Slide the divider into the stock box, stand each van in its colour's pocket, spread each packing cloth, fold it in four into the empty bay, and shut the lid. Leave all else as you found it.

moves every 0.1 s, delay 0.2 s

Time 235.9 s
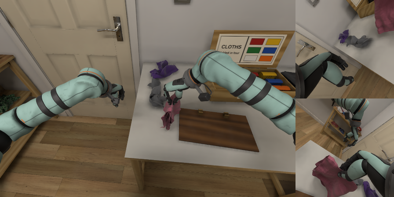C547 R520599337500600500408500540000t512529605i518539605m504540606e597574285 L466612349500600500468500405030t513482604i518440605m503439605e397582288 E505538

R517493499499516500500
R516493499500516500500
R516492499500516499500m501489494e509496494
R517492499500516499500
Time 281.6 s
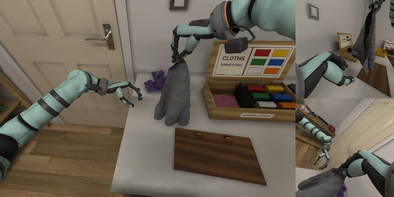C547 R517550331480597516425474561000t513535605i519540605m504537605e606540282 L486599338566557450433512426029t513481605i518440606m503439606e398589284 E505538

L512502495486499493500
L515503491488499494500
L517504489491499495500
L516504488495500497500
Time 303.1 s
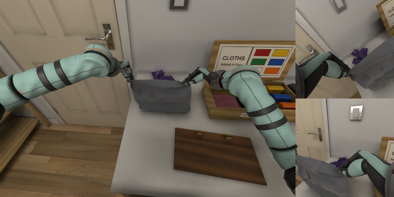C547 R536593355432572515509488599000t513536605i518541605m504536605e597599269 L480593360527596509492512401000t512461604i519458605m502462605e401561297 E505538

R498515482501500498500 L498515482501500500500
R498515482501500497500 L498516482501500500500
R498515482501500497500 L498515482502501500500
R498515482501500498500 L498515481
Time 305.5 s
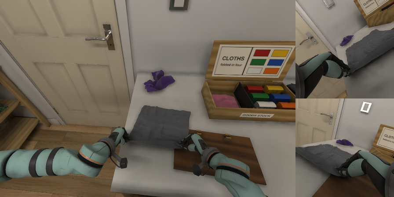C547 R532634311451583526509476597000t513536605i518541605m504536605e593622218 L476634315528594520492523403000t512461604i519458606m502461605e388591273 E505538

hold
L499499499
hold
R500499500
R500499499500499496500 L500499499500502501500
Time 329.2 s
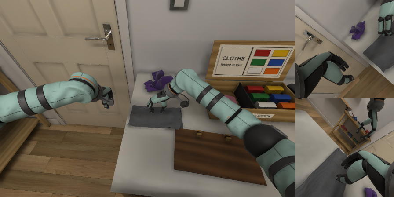C547 R508627348500600499400500509035t512516605i518564606m504564605e573587289 L456612346499600499490499401023t513478605i518443606m504443606e388566286 E505538

R500513501
R500512500
R500511499
R501509499
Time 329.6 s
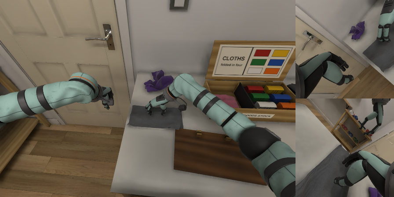C547 R507633349500600500400500509044t512511605i518568605m504568605e570589289 L456612345499600499490499401023t513478605i518443606m504443606e388566286 E505538

R501506499
R500503499
R500502499
hold
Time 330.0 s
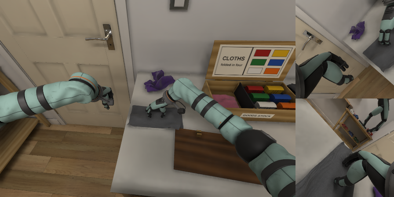C547 R507638349500600500400500509044t512511605i518568605m504568605e569590288 L456612345499600499490499401023t513478605i518443606m504443606e388566286 E505538

hold
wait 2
Rt500506500i500495500m500495500
R501499499
R501500499i500495500m500495500
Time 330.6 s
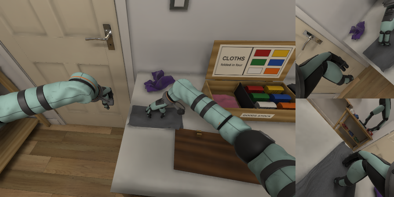C547 R507639349500600500400500509044t512511605i518568605m504568605e568591288 L456612345500600499490499401023t513478605i518443606m504443606e388566286 E505538

R501501498t500505500i500495500m500495500
Ri500494500m500495500
Rt500505500i500494500m500495500
R501501499t501506500i500494500m500495500
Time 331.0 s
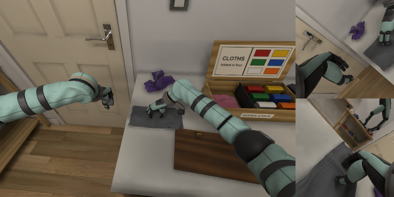C547 R507639349500600500400500509032t512517605i518561606m504561605e568591288 L456612346500600500490500401023t513478605i518443606m504443606e388566286 E505538

Ri500494500m500495500
Rt500506500i500494500m500495500
Rt500506500i500494500m500495500
Rt500507500i500493500m500495500
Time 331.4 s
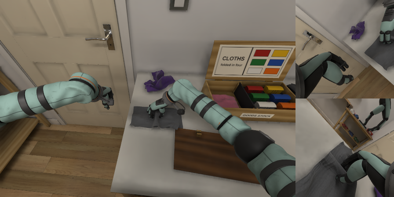C547 R507639349500600500400500509022t513521605i518555606m504555605e568591288 L456612346500600499490499401023t513478605i518443606m504443606e388566286 E505538

Rt500507500i500493500m500495500
Rt500508499i500493499m500495500
Rt500508499i500493499m500495500
Rt501508499i500493499m500494500
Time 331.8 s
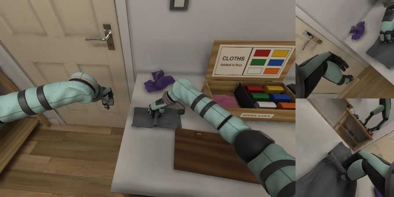C547 R507639349500600500400500509011t512526605i518548606m504550606e568591288 L456612346500600500490499401023t513478605i518443606m504443606e388566286 E505538

Rm500495500
Rt501502500i500494499m500494500
Rt501502499m500494499
Rt501505499i499498499m500498499
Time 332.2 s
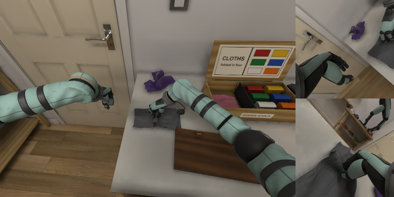C547 R507639349500600500400500509002t512529606i518543606m504544606e568591288 L456612346500600500490499401023t513478605i518443606m504443606e388566286 E505538

Rt502517495i499493497m500496497
Rt503527490i498487494m500493496
Rt504533485i497483491m501490495
hold
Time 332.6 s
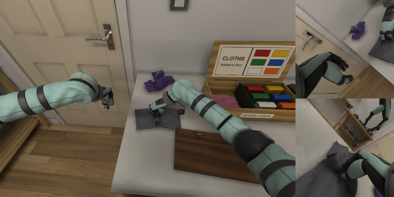C547 R507639349500600500400500509000t512528606i518540605m503542605e568591288 L456612346500600500490499401023t513478605i518443606m504443606e388566286 E505538

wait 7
R501502498
hold
hold
hold
R501495499
R501490499
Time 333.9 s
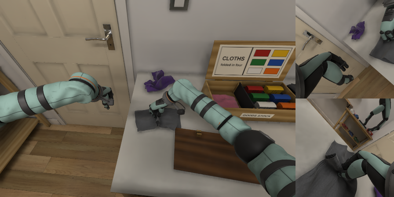C547 R507639349500600500400500509000t512529605i519540605m507541605e568591288 L456612346499600500490499401023t513478605i518443606m504443606e388566286 E505538

R500482498
R501474498
R501470498500500501500
R501469498
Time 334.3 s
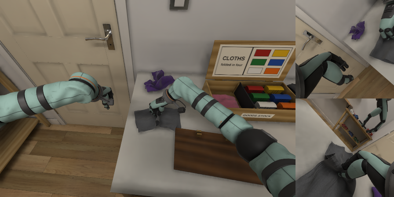C547 R507635349500600500400500509000t513530605i519540605m507541605e570589288 L456612345500600499490499401023t513478605i518443606m504443606e388566286 E505538

R501468499
R500468499
R501468499
R502469499
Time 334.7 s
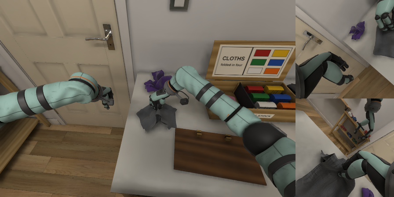C547 R507622349500600500400500509000t513530605i519540605m507541605e573584290 L456612345499600500490499401023t513478605i518443606m504443606e388566286 E505538

R503468498500502500500
R506470497500505500500
R509474495500509501500
R512479495500513500500
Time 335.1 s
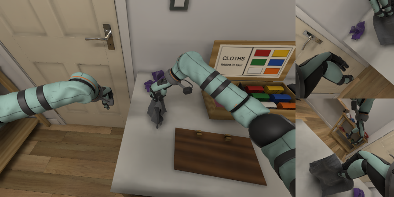C547 R508608349500600500401500510000t513530605i519540605m507541605e575578293 L456612345500600499490499401023t513478605i518443606m504443606e388566286 E505538

R514483495500514500500
R514487495500514500500
R513489494499514500500
R513490494499514500500
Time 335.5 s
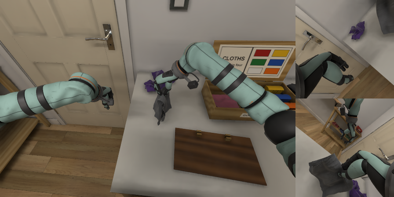C547 R512599347500600501404500527000t513530605i519540605m507541605e583574291 L456612345500600499490499401023t513478605i518443606m504443606e388566286 E505538

R514491495500514500500
R515491495500514501500
R515492495500514500500
R515493495500514500500
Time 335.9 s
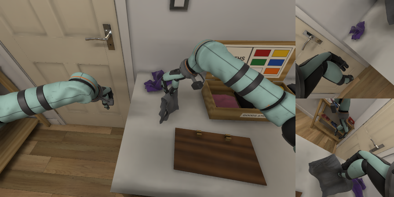C547 R518595345500600500412500548000t513530605i519540605m507541605e591572289 L456612345500600499490499401023t513478605i518443606m504443606e388566286 E505538

R516495495499514500500
R516496495499514500500
R516496495500514500500
R517497495500514500500
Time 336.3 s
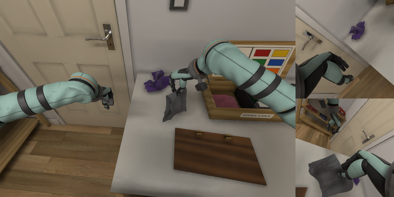C547 R525592344499600500425499566000t513530605i519540605m507541605e598570285 L456612345500600499490499401023t513478605i518443606m504443606e388566286 E505538

R517498495500514499500
R517499495500514499500
R517499495500514500500
R518498495500514500500
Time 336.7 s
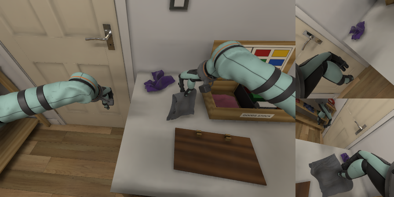C547 R533592342500600500443500582000t513530605i519540605m507541605e606567281 L456612345499600499490499401023t513478605i518443606m504443606e388566286 E505538

R518498495500514500500
R517499495499514500500
R517499495499514500500
R517498495500514500500
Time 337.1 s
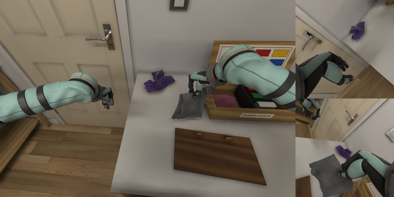C547 R540592340499600500460499592000t513530605i519540605m507541605e610565278 L456612346499600499490499401023t513478605i518443606m504443606e388566286 E505538

R517499495500514499500
R516499495500514499500
R516498495500513500500
R514498496500511500500
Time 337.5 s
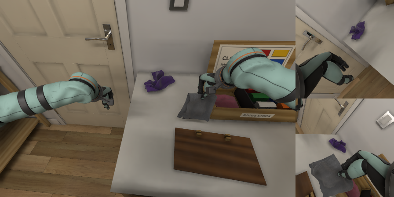C547 R549592338500600500484500599000t513530605i519540605m507541605e614562274 L456612346499600499490499401023t513478605i518443606m504443606e388566286 E505538

R512499496500509500500
R509499497500508500500e501501498
R506498498500506499500
R503498498500503499500
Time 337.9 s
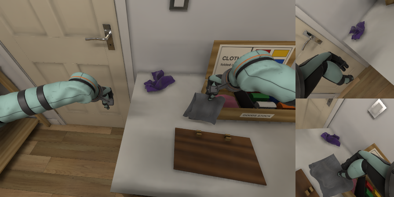C547 R554592337499600500499500600000t513530605i519540605m507541605e616561272 L456612346499600499490499401023t513478605i518443606m504443606e388566286 E505538

hold
R501499499
hold
hold
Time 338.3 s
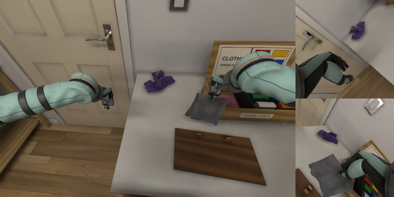C547 R556592337500600500504500600000t513530605i519540605m507541605e616561271 L456612346499600499490499401023t513478605i518443606m504443606e388566286 E505538

hold
hold
R503499498
R508499498500500499500
R514499498500501498500
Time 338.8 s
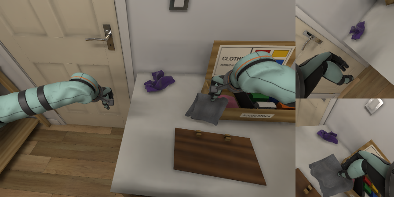C547 R556592337500600500504500600000t513530605i519540605m507541605e616561271 L456612346499600499490499401023t513478605i518443606m504443606e388566286 E505538

R518500498500501497500
R521500497500500497500
R522501497500500497500
R522501497500500496500
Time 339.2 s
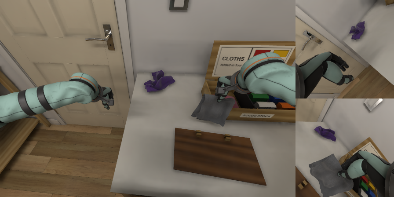C547 R563593336503600500505500600000t513530605i519540605m507541605e619560268 L456612346499600499490499401023t513478605i518443606m504443606e388566286 E505538

R522501497500500496500
R521502497499500496500
R521503498499500496500
R521505498500501496500
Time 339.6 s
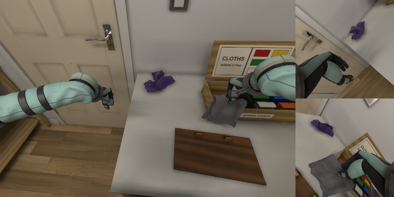C547 R574594335509600499505500600000t513530605i519540605m507541605e624558261 L456612346499600499490499401023t513478605i518443606m504443606e388566286 E505538

R520507497500501497500
R520508497500500497500
R519509498500500496500
R517509498500500497500
